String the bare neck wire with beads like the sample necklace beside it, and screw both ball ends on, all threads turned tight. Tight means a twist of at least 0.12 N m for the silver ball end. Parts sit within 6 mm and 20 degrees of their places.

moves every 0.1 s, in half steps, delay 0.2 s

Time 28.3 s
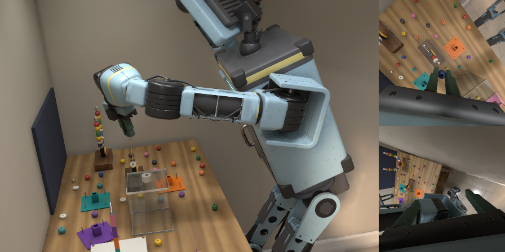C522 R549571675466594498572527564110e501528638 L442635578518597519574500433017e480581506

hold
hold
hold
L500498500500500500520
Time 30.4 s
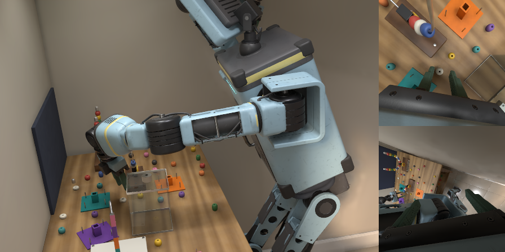C522 R549571675466594498572527564110e501528638 L434679563520597516561500421037e479607505

L500502500500500500500
hold
hold
L497512503
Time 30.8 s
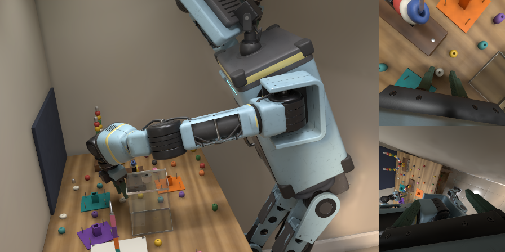C522 R549571675466594498572527564110e501528638 L434682562520597516561500421037e480608505

L494524504
L495526502
L496520499
L501512498
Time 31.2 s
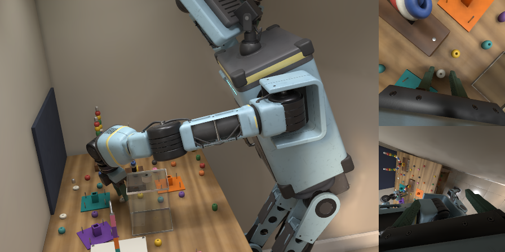C522 R549571675466594498572527564110e501528638 L433686563520597516561500421037e480611507

hold
L500500500
hold
L500500500498500499463
L500500500
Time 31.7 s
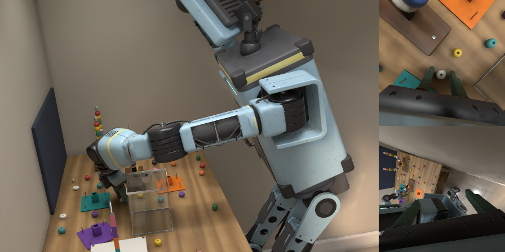C522 R549571675466594498572527564110e501528638 L433688563520597516561500421037e480612508

hold
hold
L500496500
L499470502500498500500
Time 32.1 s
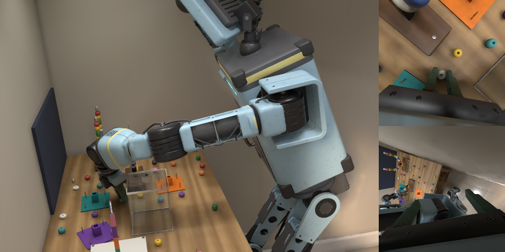C522 R549571675466594498572527564110e501528638 L433688563520597515561500421022e480612508

L501440503502494501500
L502414505502492501500
L504400508501490498500
L505392510501488498500
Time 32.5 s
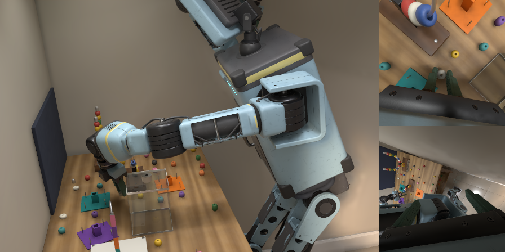C522 R549571675466594498572527564110e501528638 L433676563519597516564500423022e479605504

L505394510500488500500e499434489
L506394513500490500500
L508394513501490498500
L511394518501488498500
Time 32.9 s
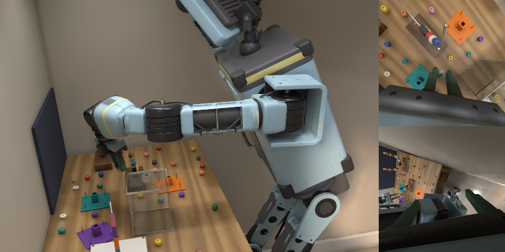C522 R549571675466594498572527564110e501529638 L434653566518597518570500429022e480591502

L513398524500488500500
L522412539500490500500
L531432551501490498500
L530474548500492500500
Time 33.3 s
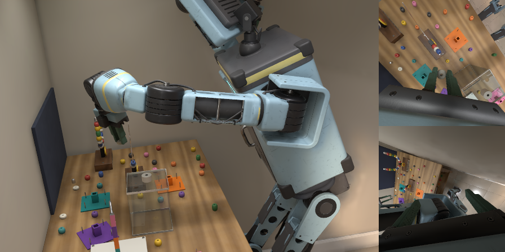C522 R549571675466594498572527564110e501529638 L438631571516597520576500435022e481579503

L521510537500494500500
L511518518
hold
hold
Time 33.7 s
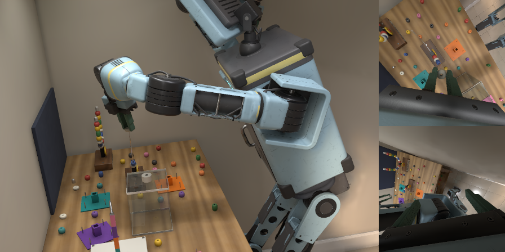C522 R549571675466594498572527564110e501529638 L443629579516597520579499439022e481578506

hold
L500510500
L501522498
L501528498
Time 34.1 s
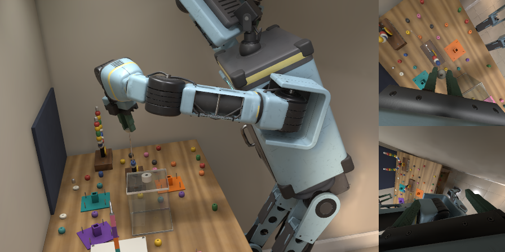C522 R549571675466594498572527564110e501529638 L443630579516597520579500439022e481578506

L500526500
L500522500
L500516500
hold
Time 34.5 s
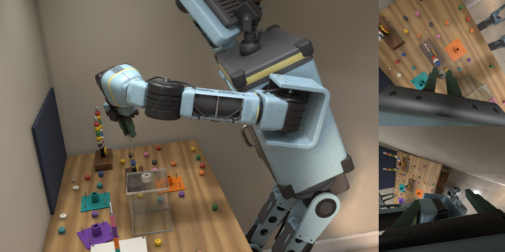C522 R549571675466594498572527564110e501529638 L443635579516597520579500439022e480581506

L500502500
hold
hold
L500500500500500500515
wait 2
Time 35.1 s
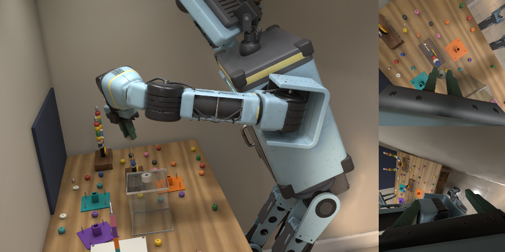C522 R549571675466594498572527564110e501529638 L443636579516597520579500439022e480581505

hold
L500484500
L500458500500498500500
L506442483500496500500
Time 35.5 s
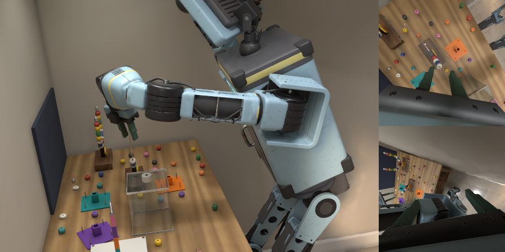C522 R549571675466594498572527564110e501529638 L443636579516597520579500439037e480581505

L517442451500496500500
L527450423500496500500
L529462411
L530474407500498500500
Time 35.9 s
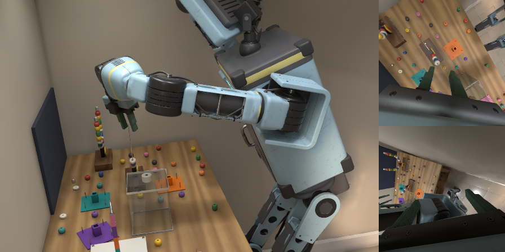C522 R549571676466594498572527564110e501529638 L445624572515597520581500441037e484574496

L531482405500496500500
L531488405500496500500e547492415
L531498405501496498500
L533506406
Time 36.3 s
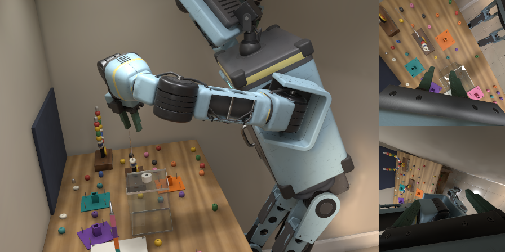C522 R549571675466594498572527564110e501529638 L452619551514597521582501443037e493572476

L531516405498496499500
L530524407498496499500
L529534411
L527548416500496500500
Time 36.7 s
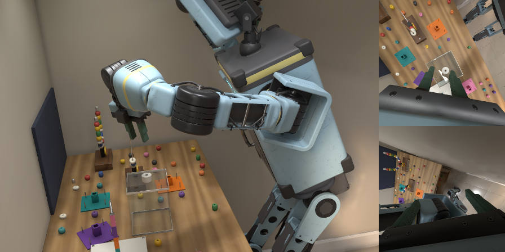C522 R549571675466594498572527564110e501529638 L459621530513597522584500446037e505576459

L525560422
L522570429499496497500e551530456
L519578439498496499500
L515584452500496500500
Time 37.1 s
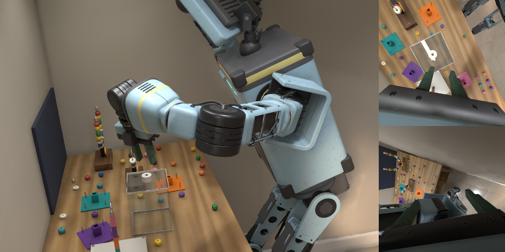C522 R549571675466594498572527564110e501529638 L464632512513597522585501448037e517583448

L513592462500496500500
L508596471498496499500
L505598479500496500500
L502600488500496500500e501530498
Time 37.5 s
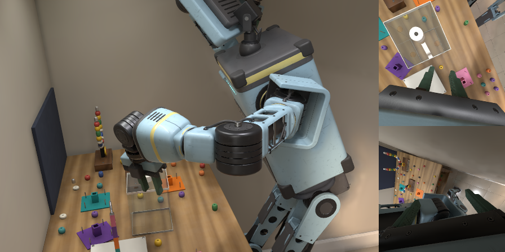C522 R549571675466594498572527564110e501529638 L468652502513597522587500450037e523592443

L502602494499496502500e490528505
L500588500
L499566502500498500500
L497536501
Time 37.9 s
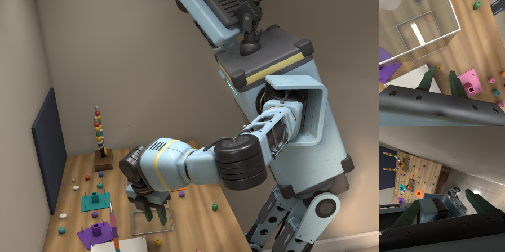C522 R549571675466594498572527564110e501529638 L469674500512597523588500453037e521599444

L500516500
hold
hold
hold
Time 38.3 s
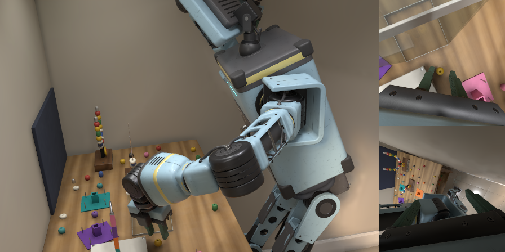C522 R549571675466594498572527564110e501529638 L468681500512597523588500453037e520601444

L497514501
L495528502498498499500
L497532501
L500526500
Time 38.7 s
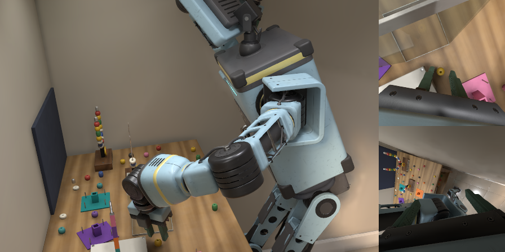C522 R549571675466594498572527564110e501529638 L468684500512597523589500454037e519602445

L500516500
hold
hold
hold
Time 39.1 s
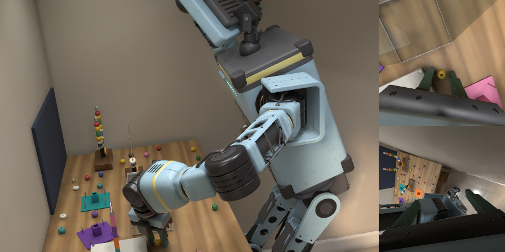C522 R549571675466594498572527564110e501529638 L468688501512597522589500454037e518603446

L500500500500500500463
hold
hold
hold
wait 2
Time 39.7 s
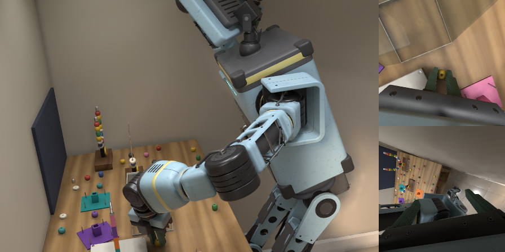C522 R549571675466594498572527564110e501529638 L468688500512597522589500454020e518603446

L500484500500502500500
L500456500500504500500
L501428498500506500500
L503410499500506500500
L501400503502506501500e510460495
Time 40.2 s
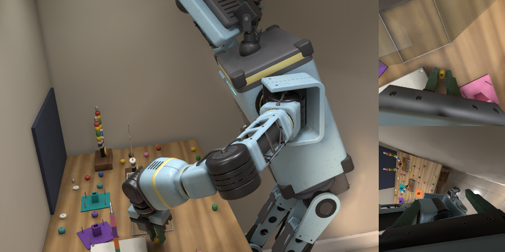C522 R549571675466594498572527564110e501529638 L468681500512597522588500452020e520600444

L500398506500508500500
L496398511501508498500
L495402520501508498500
L490402528500508500500
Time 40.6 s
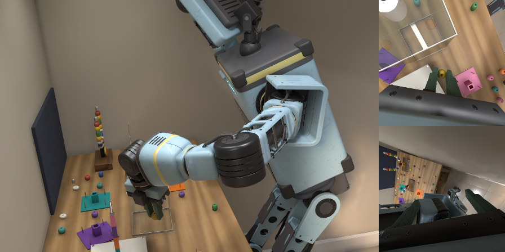C522 R549571675466594498572527564110e501529638 L468659501513597521585500448020e522592444

L489406537500508500500e476458519
L486410546501508498500
L482418557501508498500
L479428567500508500500
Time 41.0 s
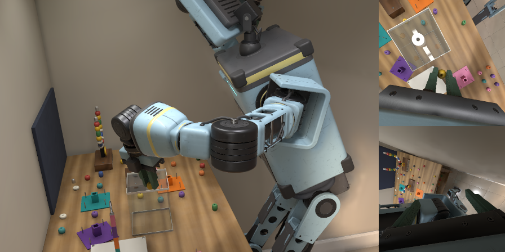C522 R549571675466594498572527564110e501528638 L466638508514597521582500443020e517583448

L474438576502506501500
L473450584502506501500
L471462589500508500500e445466566
L470474593500508500500
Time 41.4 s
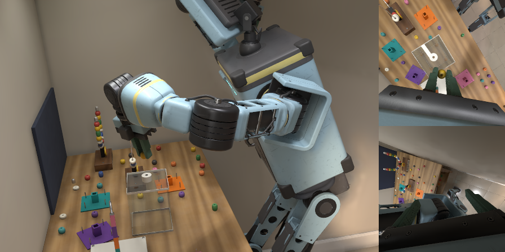C522 R549571675466594498572527564110e501529638 L461623523516597520579500438020e505576459

L468484597500508500500
L467496596502508501500
L467504596501506503500
L469512595499506502500
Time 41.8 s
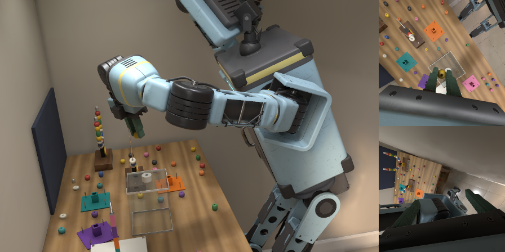C522 R549571675466594498572527564110e501529638 L454617544518597519575499433020e493572476

L469518595500508500500
L470528593500508500500
L469536589501506503500
L475540572501506503500
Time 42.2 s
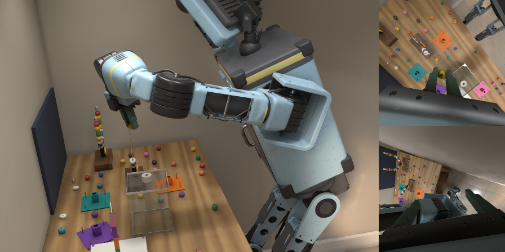C522 R549571675466594498572527564110e501529638 L447621565519597518571499429020e484574497

L485538543
L493526519500502500500
L499512504
hold
